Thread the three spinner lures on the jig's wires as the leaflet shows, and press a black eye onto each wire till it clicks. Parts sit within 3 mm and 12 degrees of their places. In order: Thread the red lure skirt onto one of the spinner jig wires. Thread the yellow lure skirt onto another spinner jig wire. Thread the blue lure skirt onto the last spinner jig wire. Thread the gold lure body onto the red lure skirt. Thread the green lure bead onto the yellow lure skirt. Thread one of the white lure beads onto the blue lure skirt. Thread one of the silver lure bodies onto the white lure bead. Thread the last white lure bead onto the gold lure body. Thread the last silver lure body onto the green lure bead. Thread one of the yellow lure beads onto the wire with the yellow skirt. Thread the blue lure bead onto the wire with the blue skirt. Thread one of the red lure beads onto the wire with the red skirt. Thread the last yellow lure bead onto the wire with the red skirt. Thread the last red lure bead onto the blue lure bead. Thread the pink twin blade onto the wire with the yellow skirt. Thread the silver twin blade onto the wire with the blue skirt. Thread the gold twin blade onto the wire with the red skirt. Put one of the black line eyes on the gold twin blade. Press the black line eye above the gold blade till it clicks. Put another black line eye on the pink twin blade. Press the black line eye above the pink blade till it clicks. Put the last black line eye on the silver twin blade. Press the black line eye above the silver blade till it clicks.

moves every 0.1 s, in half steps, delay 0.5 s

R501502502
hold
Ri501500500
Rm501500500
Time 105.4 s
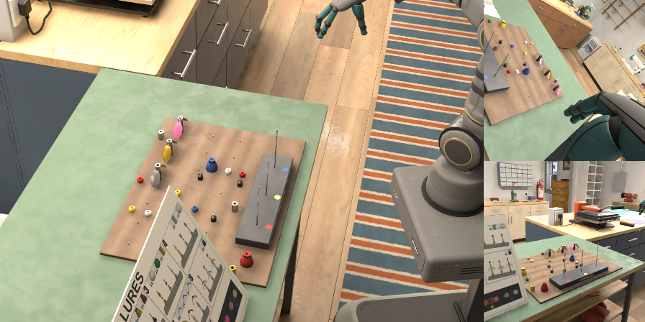C542 R562741626500600500401500488081t513490603i518589604m503589605e631702569

R503500505i502500500m502500500
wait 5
R500502500
R490506491499502498500
R473512475497506495500
R450518451496510493500
R429524426496516493500e516502492
R412530397498518493500e522502493
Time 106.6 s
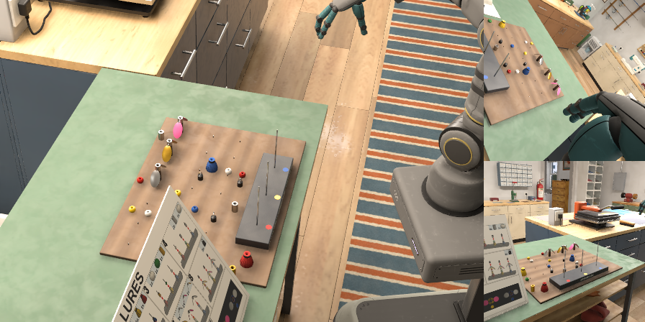C542 R562741626500600500401500488081t513490603i520589604m505589605e631702569

R400530367499520498500e528502496
R395530335499520506500e529502499
R399524305496518516500e531504501
R409516277492512525500e531504507
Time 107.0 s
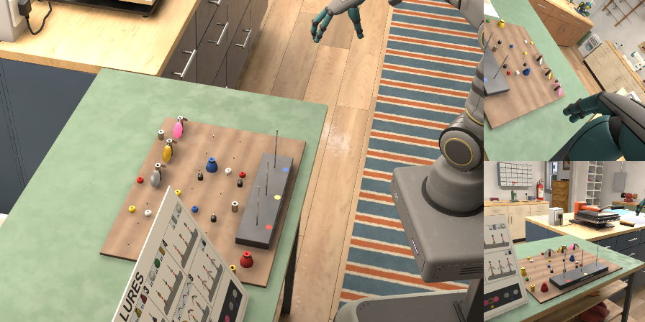C542 R557742621503600499400503491081t513490603i520589604m505589605e631702568

R429506255484504533500e530506513
R456498238476496540500e528504521
R488490234467488542500e523504526
R517484239460482538500e518504529
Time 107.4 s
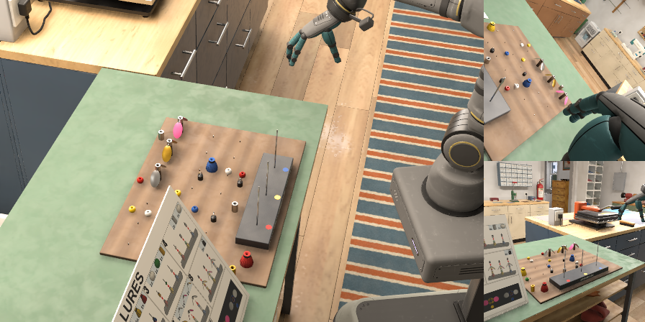C542 R541747600504600498400504502081t513490603i520589604m505589605e636702568

R543480261458476531500e512504528
R560480294459474525500e505504524
R561482338465474518500e500502518
R554488385472480512500e495500513
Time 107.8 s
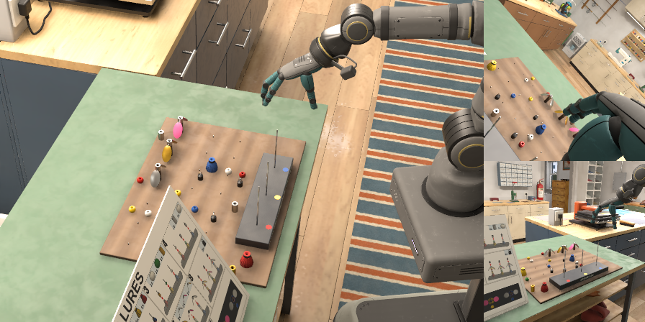C542 R529748561488599490401488506081t513490603i520589604m505589605e641703571

R536492435482486506500e491498504
R520496470e490498498
hold
hold
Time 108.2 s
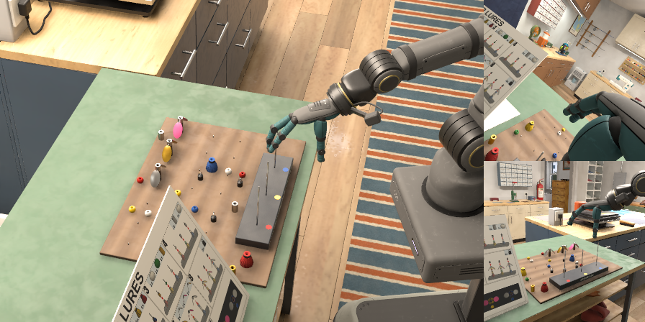C542 R534745523474591468404472498081t513490603i520589604m505589605e644704576

hold
hold
hold
hold
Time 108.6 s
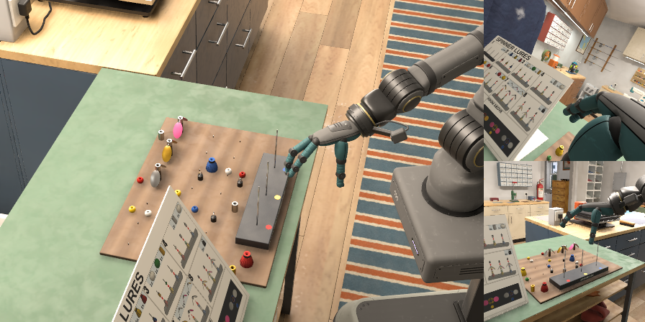C542 R540744511473587458405468494081t513490603i520589604m505589605e645704577

R504500509
hold
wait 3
B501502497
B505508487
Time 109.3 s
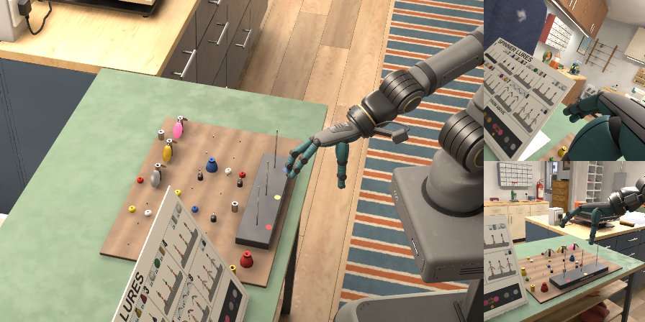C542 R540744511474586457405468494081t513490603i520589604m505589605e645705578

B511517470
B517526454
B522533441
B526537433
B527538431
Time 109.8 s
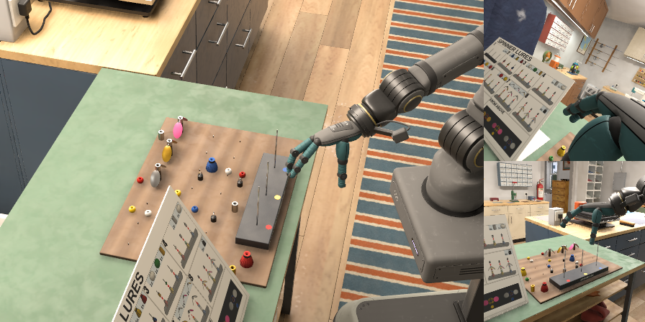C542 R540744512473586457405468495081t513490603i520589604m505589605e645705577

B525535435
B521530444
B516524457
B510514474
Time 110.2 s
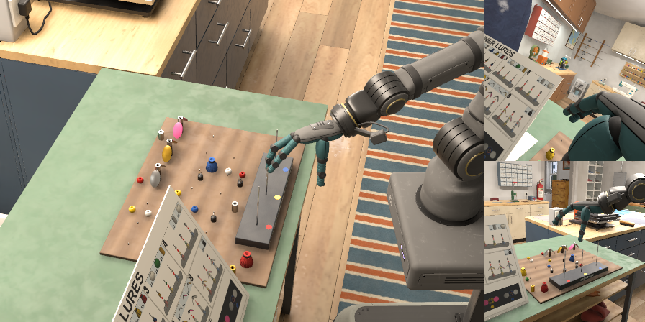C542 R526744515467586461406468508081t513490603i520589604m505589605e638705563

hold
hold
hold
hold
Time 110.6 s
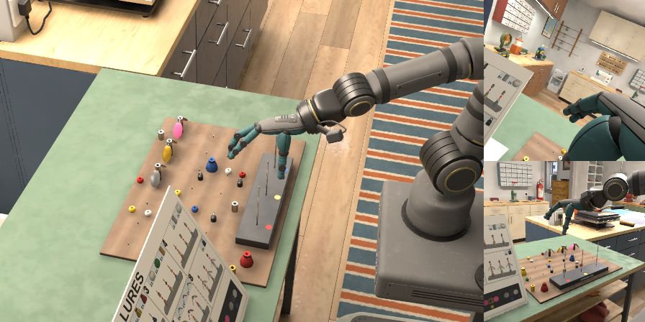C542 R510744521461586468408468524081t513490603i520589604m505589605e628704549

hold
hold
hold
R500508502e500508500
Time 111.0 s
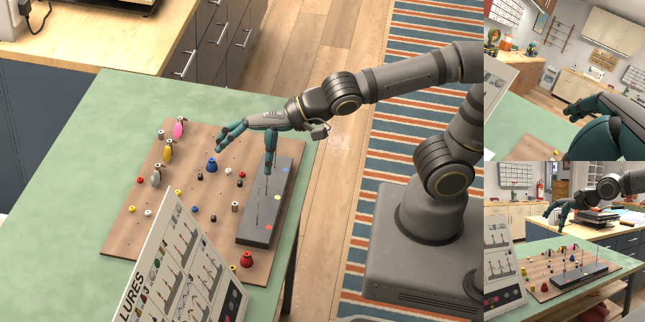C542 R507744523460586469409468527081t513490603i520589604m505589605e626704548

R500522502e500522500
R500534502e500536500
R498536501e500538500
hold
hold
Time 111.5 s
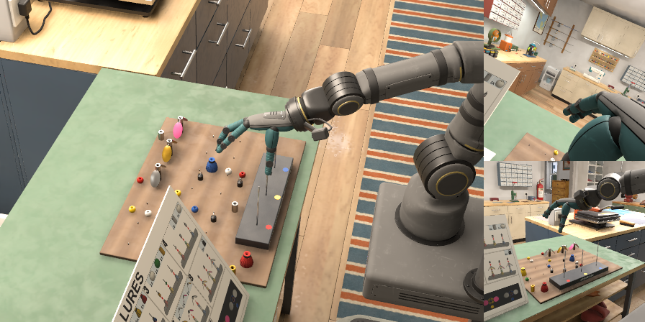C542 R507744523460586469409468527081t513490603i520589604m505589605e626704548

hold
hold
R500498498503496497500t500502501i500496501m500497500
R499502494508492492500t500503501m500498500
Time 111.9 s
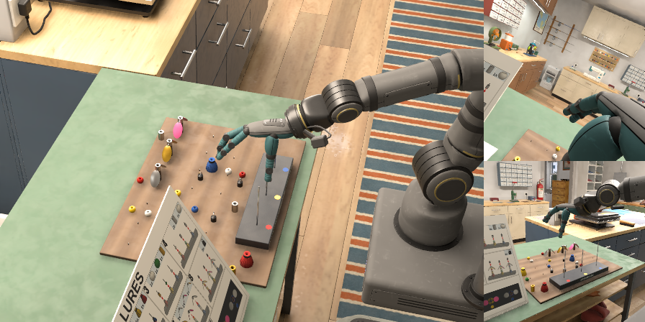C542 R507749523460586469409468527081t513490603i520589604m505589605e626709548

R499526485516486485500t500514503i500491502m500493501
R499558477524482479500t500504501i500495500m500496500
R499584471526478475500t500507500i500491500m500491500
R500596467529476474500t500508499i500491499m500489499
R502600467529476474500i500489500m500489500
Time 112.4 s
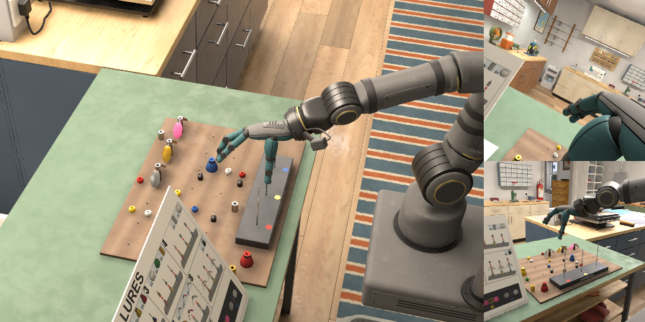C542 R507749523462587470408469525081t513491604i520586605m505588605e626710549

R502600466529476474500t500509500i500489500m500488500
R502600466529476472500t500510500i500488500m500488500
R502598466527476474500t500511500i500488500m500488500
R501584471524480477500t500509500i500495500m500489500
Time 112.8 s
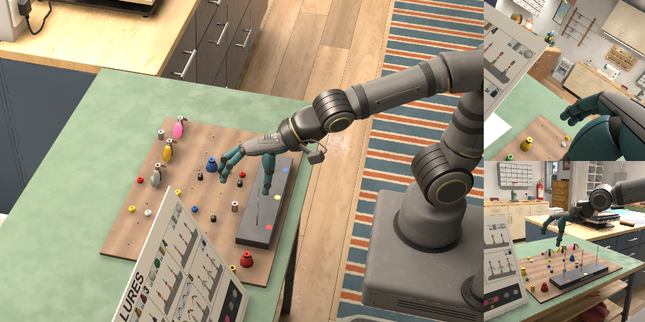C542 R508760519476595478403478511064t513500605i520576605m505579605e619708548

R501566480519484482500t500510500i500495500m500495500
R501540488t500504500m500496500
R501520494505494495500t500504500
Rt500506498i500496499m500495499
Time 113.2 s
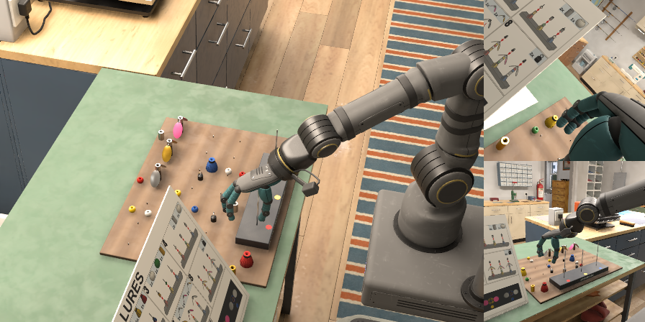C542 R509776514492599492400491496039t513512605i520562605m505564605e609707546

Rt500502500i500499500m500499500
Rt500501500
hold
hold
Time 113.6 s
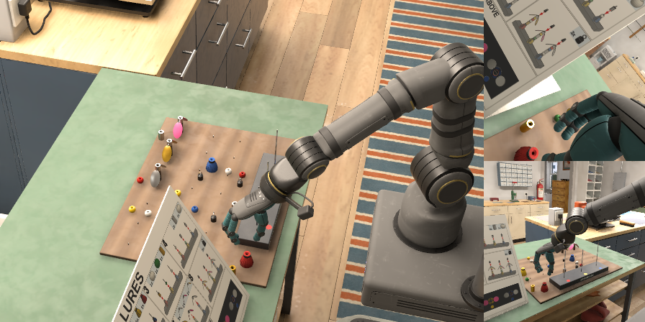C542 R509785511500600500401500489026t513520605i520558605m505558605e602708544

hold
R496498501
R494498501
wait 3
R501510502
R504524501
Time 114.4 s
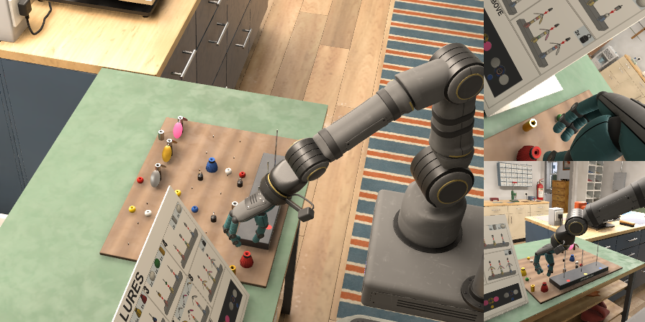C542 R509785511500600500401500488022t513522605i520557605m505557605e602708544

R504540501
R504550501
R502550500
R501542502t500503500i500497500m500497500
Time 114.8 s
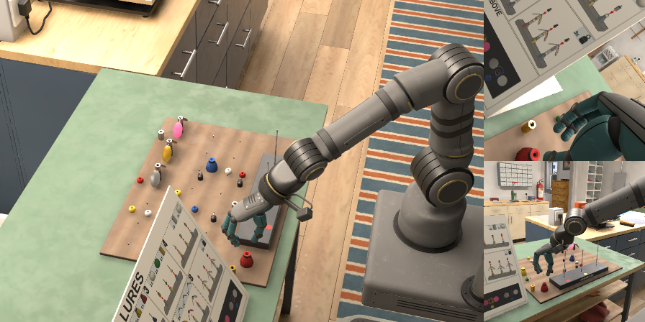C542 R509785511500600500401500488022t513522605i520557605m505557605e601708544

R500530502t500505500i500495500m500495500
R500518502t500505500i500494500m500495500
Rt500505500i500494500m500495500
Rt500505500i500494500m500495500
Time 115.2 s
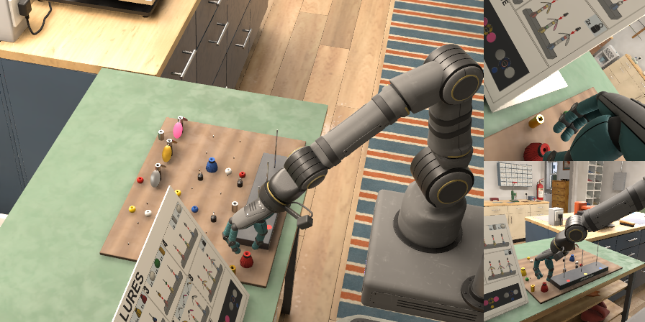C542 R509792511500600500401500488022t513522605i520557605m505557605e599708543

Rt500500499i500494500m500499500
Rt500504499i500498499m500499499
hold
Ri499500499m500499499
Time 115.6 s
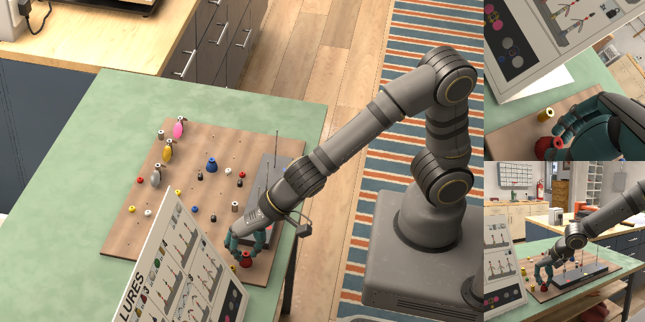C542 R509796511500600500401500488012t513526605i520551606m505552605e597708543

R500494502
R500480502
R500456508
R504426519
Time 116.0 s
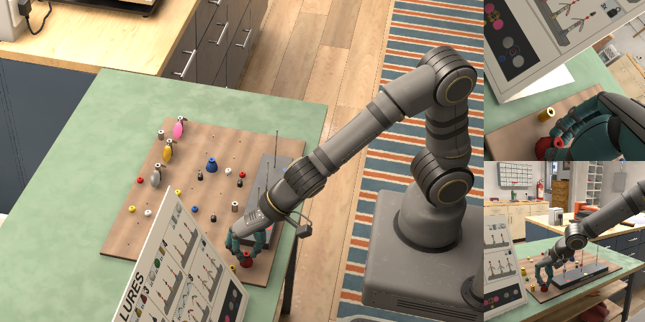C542 R509796511500600500401500488011t513526605i520549606m505551605e597708543

R506402534
R512390546
R514386553
R513384557
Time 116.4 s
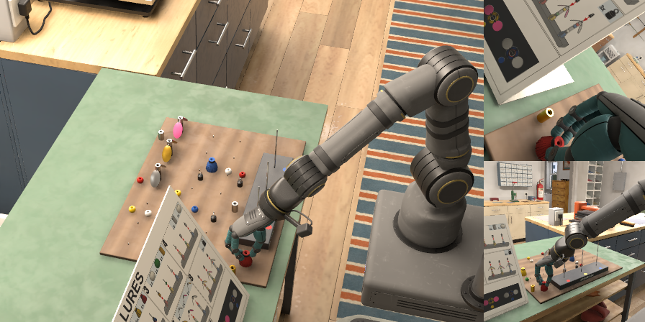C542 R510794511500600500401500488011t513527605i520550606m505551605e598708543

R514388561
R515394565
R515414565
R515444559
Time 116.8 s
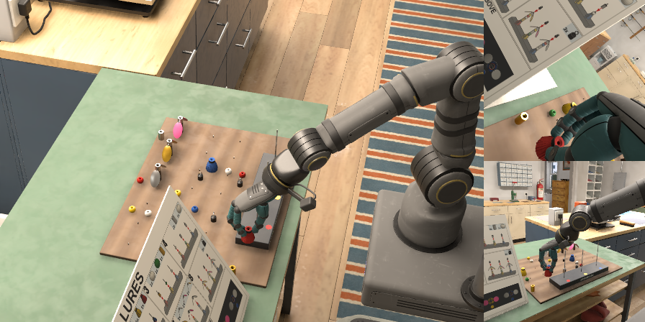C542 R511778517499600500401500488011t513527605i520550606m505551605e608707546

R510472546
R506488528
hold
hold
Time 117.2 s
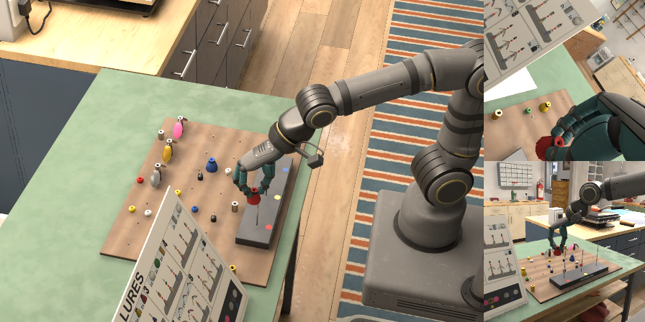C542 R513761526499600500401499488011t513527605i520550606m505551605e616708548

R500500502
hold
R500502502
R500512500
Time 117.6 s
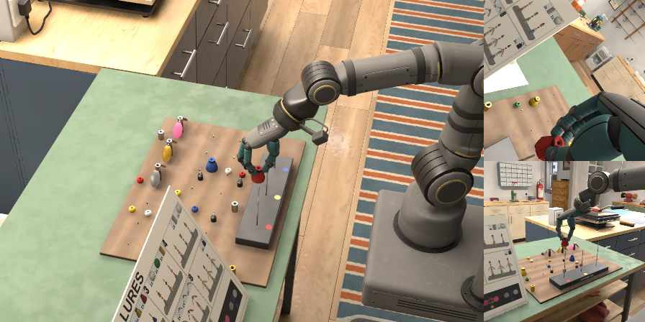C542 R515757532500600500401500488011t513527605i520550606m505551605e618708549

R502522500
R502530500
R500532500
R500536500
R500540500
R500558502
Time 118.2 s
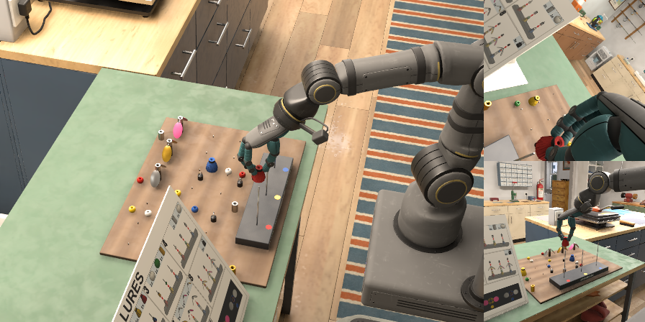C542 R515758532500600500401500488011t513527605i520550606m505551605e618708549

R500576502
R500590502
R500594502
R500582502
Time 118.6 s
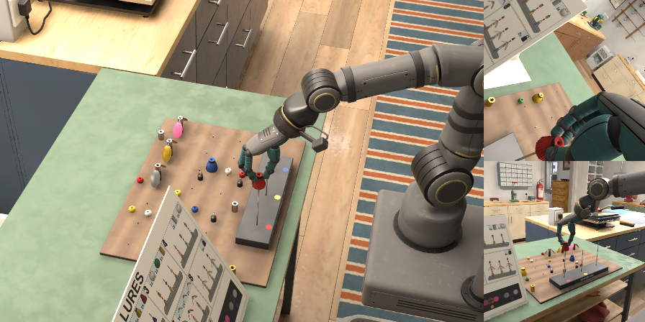C542 R515764532500600500401500488011t513527605i520550606m505551605e618708549

R500566502t501503499m500499500
R500544502t500501500i500499500
R500528500t500499500i500501500m500501500
Rt500498500i500502500m500501500
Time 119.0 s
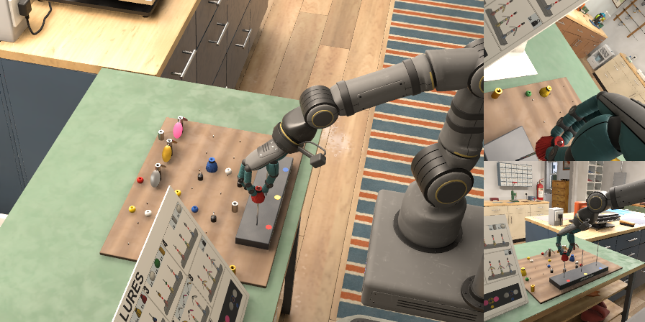C542 R515775532500600500401500488011t513527605i520550606m505551605e615708548

Rt500498500i500503500m500502500
Rt500497500i500503500m500503500
Rt500495500i500506500m500506500
Rt500496500m500504500
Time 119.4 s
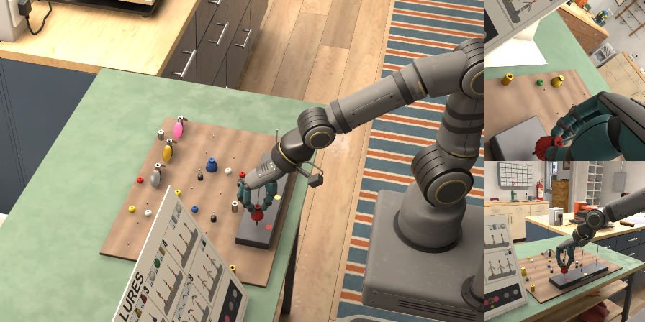C542 R515786532500600500401500488011t513527605i520550606m505551605e612707548

hold
Ri500501500
R500490502
R500474502
